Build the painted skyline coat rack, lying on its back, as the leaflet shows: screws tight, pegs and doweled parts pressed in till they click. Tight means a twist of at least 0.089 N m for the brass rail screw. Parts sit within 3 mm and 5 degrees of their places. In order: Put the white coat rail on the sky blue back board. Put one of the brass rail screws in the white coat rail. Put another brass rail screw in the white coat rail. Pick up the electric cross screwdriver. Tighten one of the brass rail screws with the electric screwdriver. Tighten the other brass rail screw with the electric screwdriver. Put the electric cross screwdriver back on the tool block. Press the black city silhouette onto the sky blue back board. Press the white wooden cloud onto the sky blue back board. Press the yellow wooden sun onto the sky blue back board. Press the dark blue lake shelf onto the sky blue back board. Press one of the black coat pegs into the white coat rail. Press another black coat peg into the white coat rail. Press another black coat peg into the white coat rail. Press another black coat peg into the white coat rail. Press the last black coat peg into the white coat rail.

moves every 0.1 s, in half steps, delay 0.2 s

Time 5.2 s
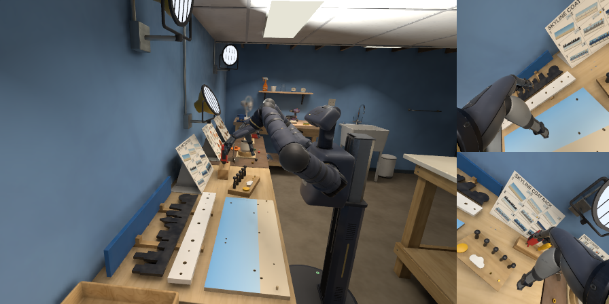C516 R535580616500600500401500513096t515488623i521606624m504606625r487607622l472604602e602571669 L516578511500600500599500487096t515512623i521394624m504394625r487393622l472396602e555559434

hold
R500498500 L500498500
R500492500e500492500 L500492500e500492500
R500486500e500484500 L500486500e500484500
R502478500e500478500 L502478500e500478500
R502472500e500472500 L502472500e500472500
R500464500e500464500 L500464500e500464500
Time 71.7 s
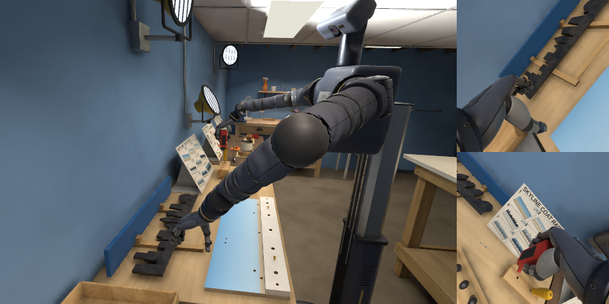C516 R494587611501600501404501472036t514521624i521571626m504572625r488572622l472567609e590523601 L478627413500600500591500459084t515503624i521404625m504404625r487403622l472403606e533527351

R495486403500438498500
R509492398500440498500
R527500392500442500500t502534488r500494498
R544508387500444500500
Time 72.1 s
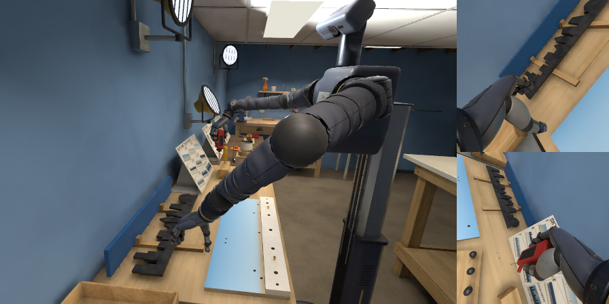C516 R491584590502600502427503432036t514521624i521571626m504572625r488572622l472567609e583526599 L477627413500600500591500459084t515503624i521404625m504404625r487403622l472403606e533527351

R560512390500452500500
R569516394498460500500
R579518399498466500500
R585520404498472500500
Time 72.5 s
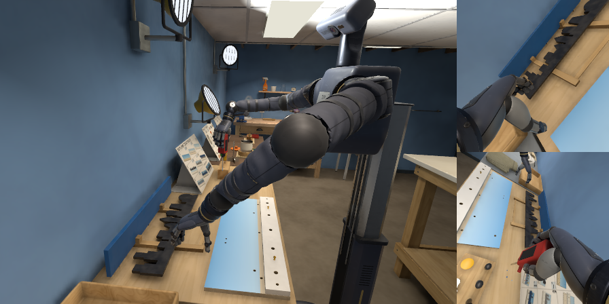C516 R501586566500600503459503409036t515521624i521571626m504572625r487572622l472567609e586526600 L478627413500600500591500459084t515503624i521404625m504404625r487403622l472403606e533527351

R589518408498478500500
R590518410498482500500
R594518412498486498500
R596518416498488498500
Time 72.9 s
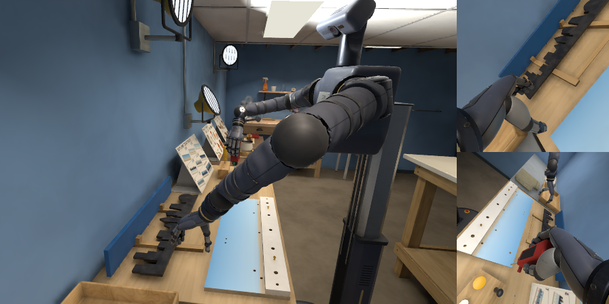C516 R519590546500600503478503402036t515521624i521571626m504572625r487572622l472567609e592524601 L478627413500600500591500459084t515503624i521404625m504404625r487403622l472403606e533527351

R596516418498490500500
R596514418498492500500
R589512426498494500500
R577510435498496500500
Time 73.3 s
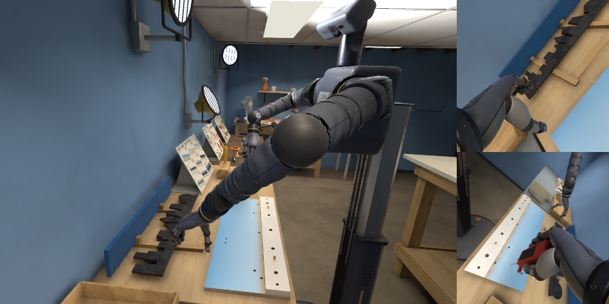C516 R540595527500600502487502401036t515521624i521571626m504572625r487572622l472567609e596522601 L478627413500600500591500459084t515503624i521404625m504404625r487403622l472403606e533527351

R555506454498496500500
R534502470
R515500485
R506500494
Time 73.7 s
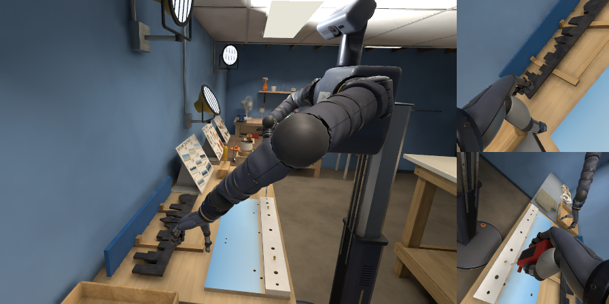C516 R555597515500600501490501400036t515521624i521571626m504572625r487572622l472567609e597524601 L478627413500600500591500459084t515503624i521404625m504404625r487403622l472403606e533527351

hold
hold
hold
hold
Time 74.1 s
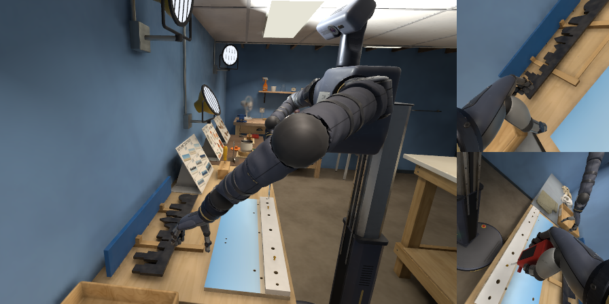C516 R556597514500600501490501400036t515521624i521571626m504572625r487572622l472567609e597525601 L478627413500600500591500459084t515503624i521404625m504404625r487403622l472403606e533527351

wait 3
Rt503534488
hold
hold
R502518500e492504497
R502536500500498498500
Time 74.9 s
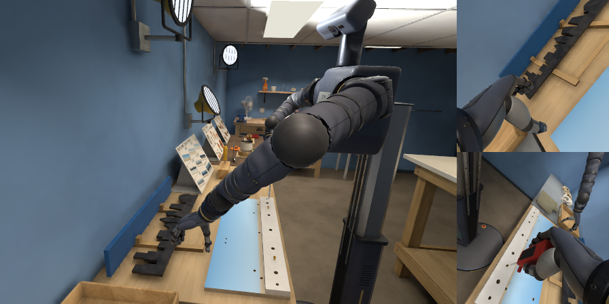C516 R556597514500600501490501400036t516521624i521571626m504572625r487572621l472567609e597525601 L478627413500600500591500459084t515503624i521404625m504404625r487403622l472403606e533527351

R500538500
R502534500
R502526500
R500516498
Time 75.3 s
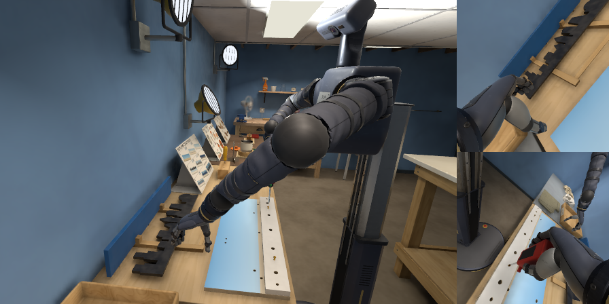C516 R556604514501600501491501400036t516521624i521571626m504572625r487571621l472567609e595528600 L478627413500600500591500459084t515503624i521404625m504404625r487403622l472403606e533527351

R500506500
hold
R500506502
hold
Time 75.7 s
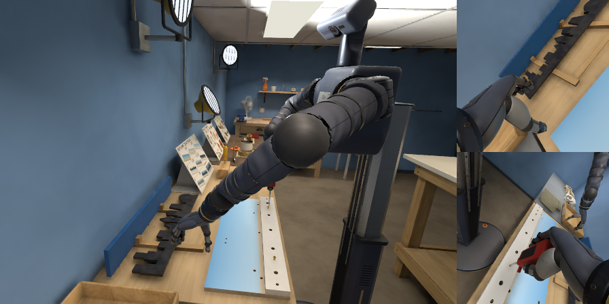C516 R557607514501600501491501400036t516521624i521571626m504572625r487571621l472567609e594529600 L478627413500600500591500459084t515503624i521404625m504404625r487403622l472403606e533527351

Rt501534489m500491498r501495499
hold
hold
hold
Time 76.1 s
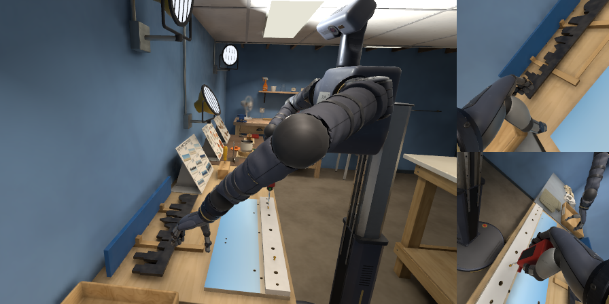C516 R556607513500600501491501400036t516521624i521571626m504572625r488571621l472567609e594529600 L478627413500600500591500459084t515503624i521404625m504404625r487403622l472403606e533527351

R504502504502502498500
R508500507
R506504504
R504510502500500498500
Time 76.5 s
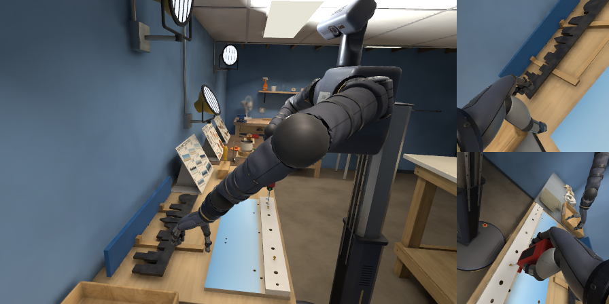C516 R557607514501600502491502400036t515521624i521571626m504572625r488571621l472567609e595529600 L478627413500600500591500459084t515503624i521404625m504404625r487403622l472403606e533527351

hold
hold
R500510504
hold
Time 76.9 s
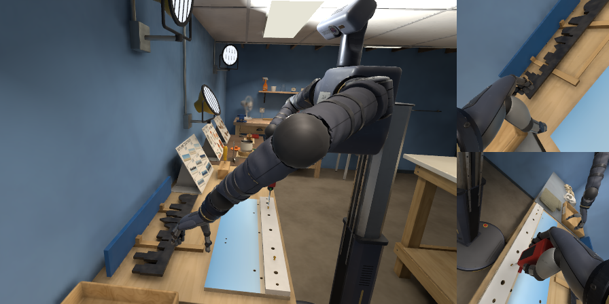C516 R558607514501600501491501400036t515521624i521571626m504572625r488571621l472567609e595529600 L478627413500600500591500459084t515503624i521404625m504404625r487403622l472403606e533527351

hold
hold
hold
hold
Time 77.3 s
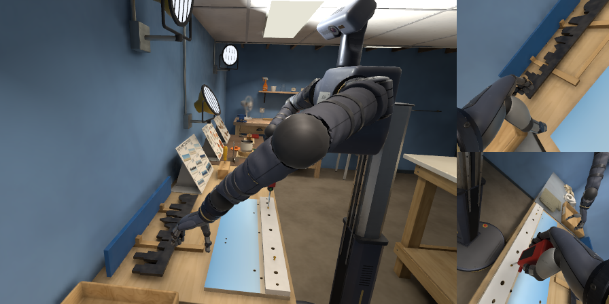C516 R557607514501600501491501400036t515520624i521571625m504571625r488571621l472567609e595529600 L478627413500600500591500459084t515503624i521404625m504404625r487403622l472403606e533527351

Rt502538486i499478493m501490497
Rt502541485i499476493m501489497
R500508502t502541484i499476492
R500510504
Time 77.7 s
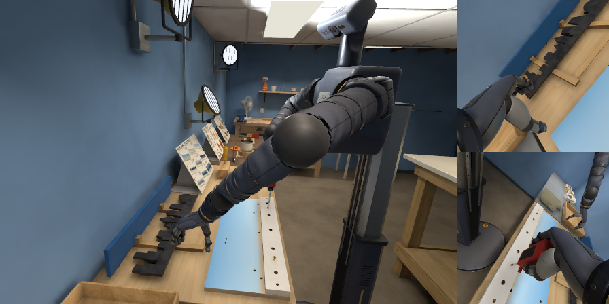C516 R558608514501600501491501400036t515520624i521571625m504571625r488571621l472567609e595529600 L478627413500600500591500459084t515503624i521404625m504404625r487403622l472403606e533527351

R502510504
Rt503542484
hold
R500508504
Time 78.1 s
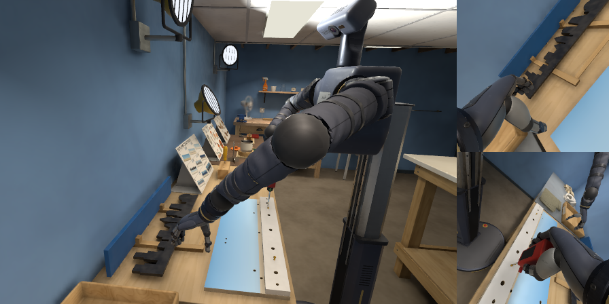C516 R557608514501600501491501400036t515520624i520571625m504571625r488571621l472567609e595529600 L478627413500600500591500459084t515503624i521404625m504404625r487403622l472403606e533527351

R500510502
hold
hold
R500508506
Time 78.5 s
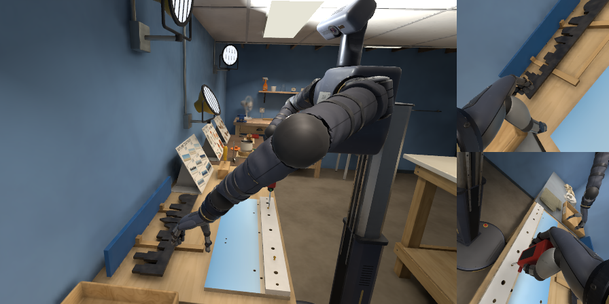C516 R558608514501600501491501400036t515520624i520571625m504571625r488571621l472567609e595530600 L478627413500600500591500459084t515503624i521404625m504404625r487403622l472403606e533527351

hold
R500508504
hold
R500510502
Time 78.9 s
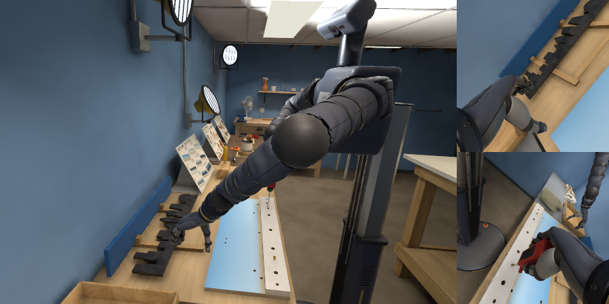C516 R558608514501600501491501400036t515520624i520571625m504571625r488571621l472567609e595530600 L478627413500600500591500459084t515503624i521404625m504404625r487403622l472403606e533527351

hold
hold
hold
hold
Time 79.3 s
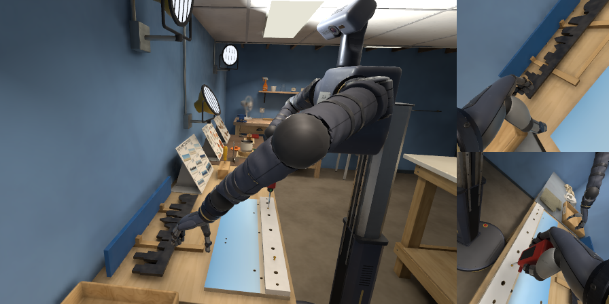C516 R557609514501600501491501400036t515520624i520571625m504571625r488571621l472567609e595530600 L478627413500600500591500459084t515503624i521404625m504404625r487403622l472403606e533527351

R502508504
R500510502
hold
R500508504
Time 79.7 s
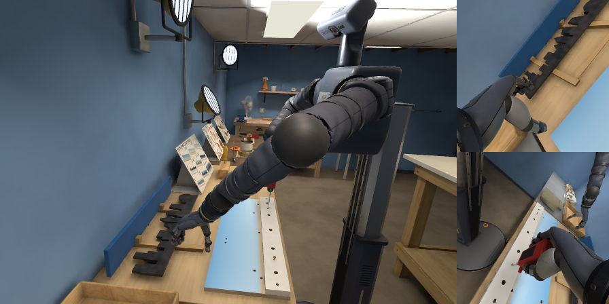C516 R558609514501600501491501400036t515520624i520571625m504571625r488571621l472567609e595530600 L478627413500600500591500459084t515503624i521404625m504404625r487403622l472403606e533527351

hold
R500510504
hold
hold
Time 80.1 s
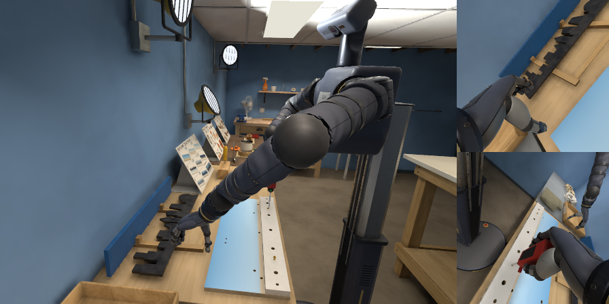C516 R558609514501600501491501400036t515520624i520571625m504571625r488571621l472567609e595530600 L478627413500600500591500459084t515503624i521404625m504404625r487403622l472403606e533527351

hold
hold
hold
hold
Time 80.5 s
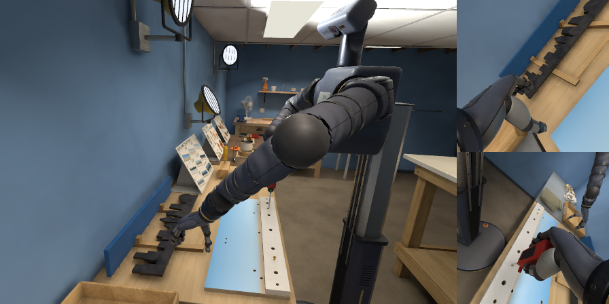C516 R558609514501600501491501400036t515520624i520571625m504571625r488571621l472567609e595530600 L478627413500600500591500459084t515503624i521404625m504404625r487403622l472403606e533527351

hold
hold
hold
Rt504542483r500495499
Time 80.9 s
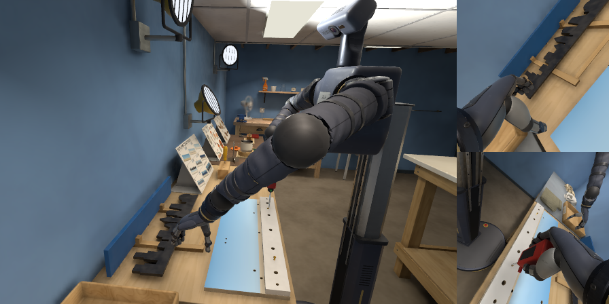C516 R558609514501600501491501400036t515520624i520571625m504571625r488571621l472567609e595530600 L478627413500600500591500459084t515503624i521404625m504404625r487403622l472403606e533527351

hold
hold
hold
hold
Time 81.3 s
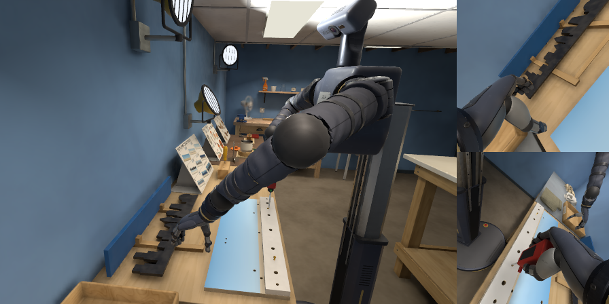C516 R558609514501600501491501400035t515521624i520571625m504571625r488571621l472567609e595530600 L478627413500600500591500459084t515503624i521404625m504404625r487403622l472403606e533527351

hold
hold
hold
hold
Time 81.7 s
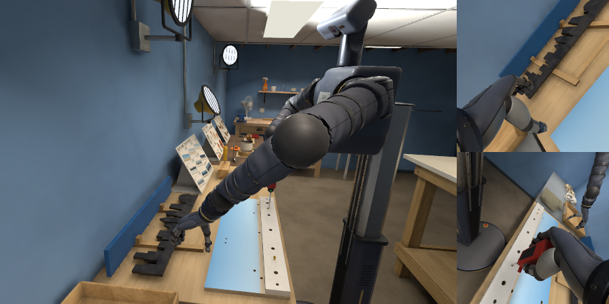C516 R558609514501600501491501400035t515521624i520571625m504571625r488571621l472567609e595530600 L478627413500600500591500459084t515503624i521404625m504404625r487403622l472403606e533527351

hold
hold
hold
hold
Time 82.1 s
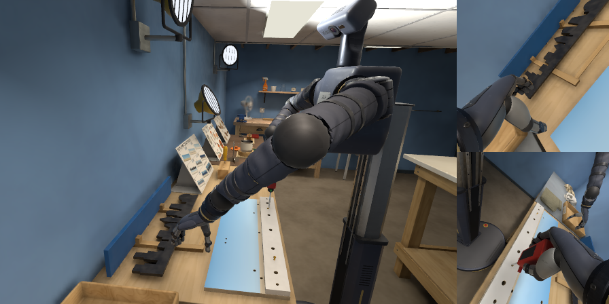C516 R558609514501600501491501400035t515521624i520571625m504571625r488571621l472567609e595530600 L478627413500600500591500459084t515503624i521404625m504404625r487403622l472403606e533527351

hold
hold
hold
hold
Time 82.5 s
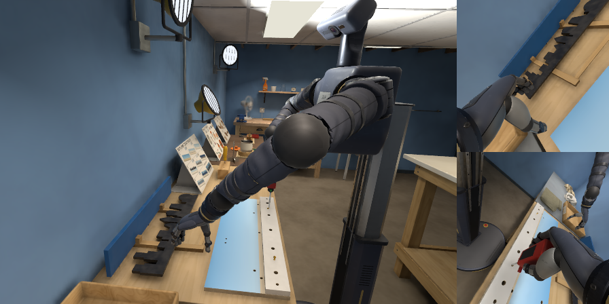C516 R558609514501600501491501400035t515521624i520571625m504571625r488571621l472567609e595530600 L478627413500600500591500459084t515503624i521404625m504404625r487403622l472403606e533527351

hold
hold
hold
hold
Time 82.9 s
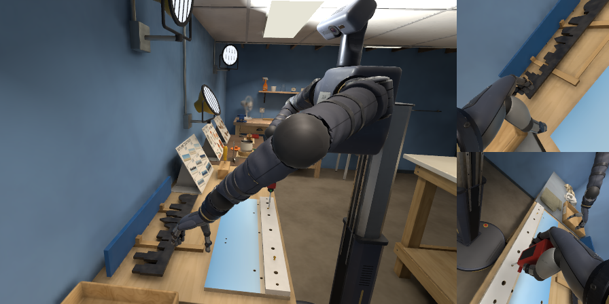C516 R558609514501600501491501400035t515521624i520571625m504571625r488571621l472567609e595530600 L478627413500600500591500459084t515503624i521404625m504404625r487403622l472403606e533527351

hold
hold
hold
hold
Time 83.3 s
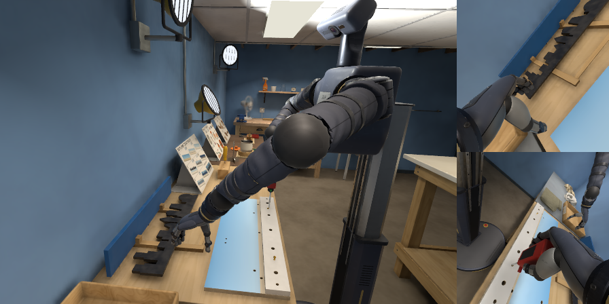C516 R558609514501600501491501400035t515521624i520571625m504571625r488571621l472567609e595530600 L478627413500600500591500459084t515503624i521404625m504404625r487403622l472403606e533527351

hold
hold
hold
hold
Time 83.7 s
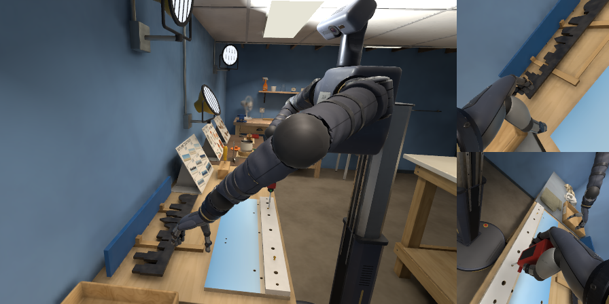C516 R558609514501600501491501400035t515521624i520571625m504571625r488571621l472567609e595530600 L478627413500600500591500459084t515503624i521404625m504404625r487403622l472403606e533527351

hold
hold
hold
hold
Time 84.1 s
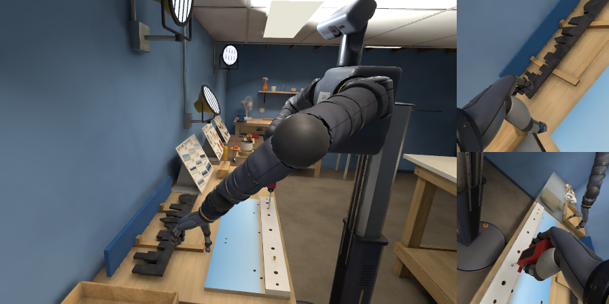C516 R558609514501600501491501400035t515521624i520571625m504571625r488571621l472567609e595530600 L478627413500600500591500459084t515503624i521404625m504404625r487403622l472403606e533527351

hold
hold
hold
Rt502541484m500489497
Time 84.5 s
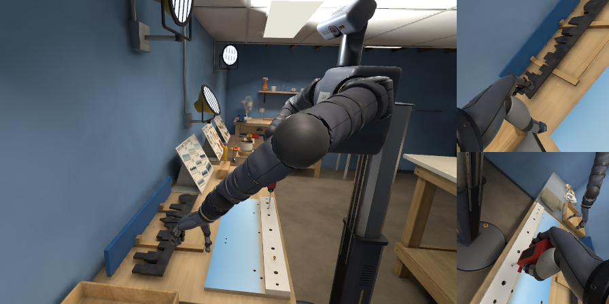C516 R558609514501600501491501400035t515521624i520571625m504571625r488571621l472567609e595530600 L478627413500600500591500459084t515503624i521404625m504404625r487403622l472403606e533527351

hold
hold
hold
hold
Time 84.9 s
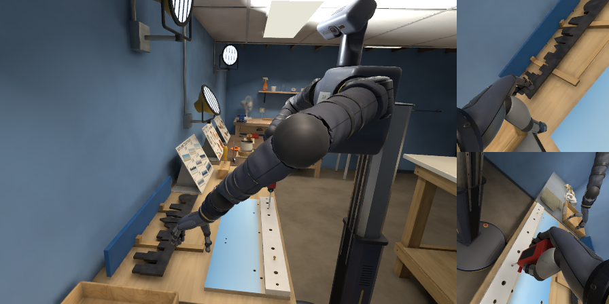C516 R558609514501600501491501400035t515521624i520571625m504571625r488571621l472567609e595530600 L478627413500600500591500459084t515503624i521404625m504404625r487403622l472403606e533527351

hold
hold
hold
hold
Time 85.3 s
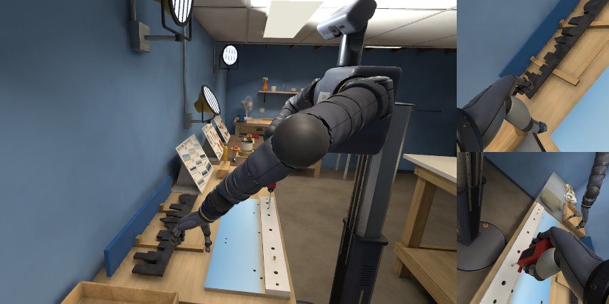C516 R558609514501600501491501400035t515521624i520571625m504571625r488571621l472567609e595530600 L478627413500600500591500459084t515503624i521404625m504404625r487403622l472403606e533527351

hold
hold
hold
hold
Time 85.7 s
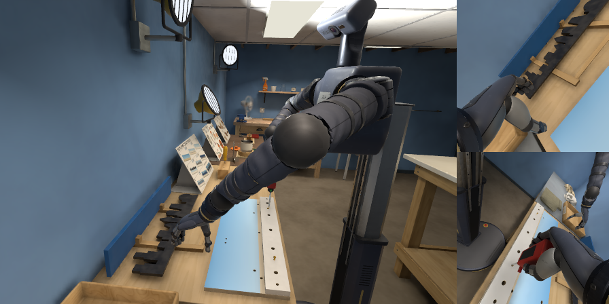C516 R558609514501600501491501400035t515521624i520571625m504571625r488571621l472567609e595530600 L478627413500600500591500459084t515503624i521404625m504404625r487403622l472403606e533527351

hold
hold
hold
hold
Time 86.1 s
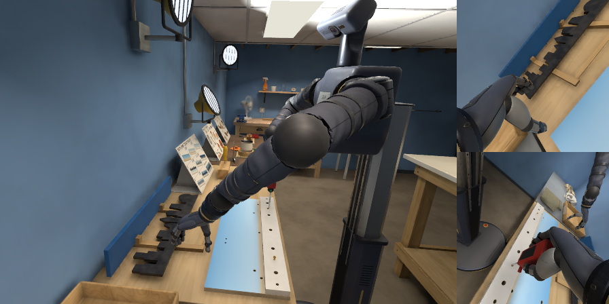C516 R558609514501600501491501400035t515521624i520571625m504571625r488571621l472567609e595530600 L478627413500600500591500459084t515503624i521404625m504404625r487403622l472403606e533527351

hold
hold
hold
hold
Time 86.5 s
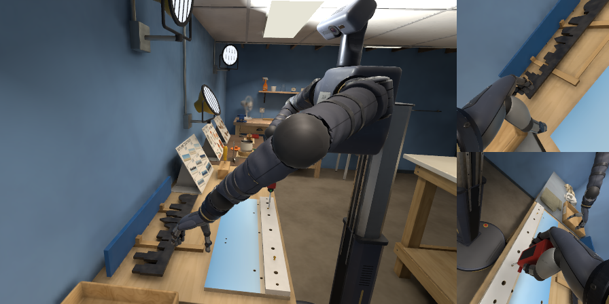C516 R558609514501600501491501400035t515521624i520571625m504571625r488571621l472567609e595530600 L478627413500600500591500459084t515503624i521404625m504404625r487403622l472403606e533527351

hold
hold
hold
hold
